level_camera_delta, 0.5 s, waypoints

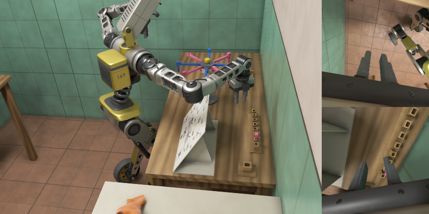R 324 953 1371, 0 100 1, 93 0 36, 34. L -163 849 2018, 0 100 0, -23 0 -97, 20. Base. Camera 1165, -5 58 82, 100 8 0

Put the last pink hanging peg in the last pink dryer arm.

R566604389499564499500 B500500500
